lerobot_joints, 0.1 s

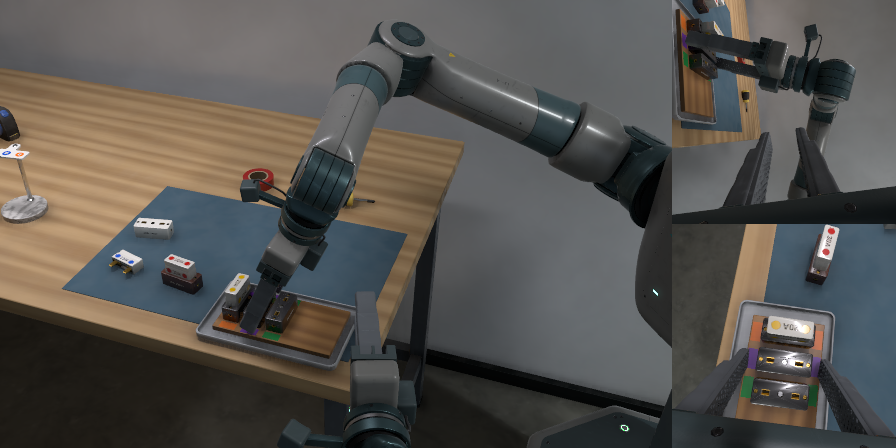R joints -63 147 66 94 89 -83 98, 713 -264 36, 30 -25 -92, -65 -76 0, 87. L joints 68 19 -43 74 137 -75 29, 638 -48 170, -34 -94 0, 0 0 100, 31. Torso joints 446. Camera 909 549 761, -30 -76 -57, -93 36 0
{"right_j1.pos": -62.8, "right_j2.pos": 146.5, "right_j3.pos": 65.9, "right_j4.pos": 93.9, "right_j5.pos": 88.8, "right_j6.pos": -82.9, "right_j7.pos": 97.8, "right_grip.pos": 68, "left_j1.pos": 68.4, "left_j2.pos": 19.0, "left_j3.pos": -43.3, "left_j4.pos": 73.8, "left_j5.pos": 137.2, "left_j6.pos": -74.8, "left_j7.pos": 28.9, "left_grip.pos": 24, "t1.pos": 446.1}

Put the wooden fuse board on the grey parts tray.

{"right_j1.pos": -60.7, "right_j2.pos": 146.4, "right_j3.pos": 67.4, "right_j4.pos": 93.8, "right_j5.pos": 90.6, "right_j6.pos": -85.5, "right_j7.pos": 96.9, "right_grip.pos": 68, "left_j1.pos": 68.4, "left_j2.pos": 19.0, "left_j3.pos": -43.3, "left_j4.pos": 73.8, "left_j5.pos": 137.2, "left_j6.pos": -74.8, "left_j7.pos": 28.9, "left_grip.pos": 24, "t1.pos": 446.7}
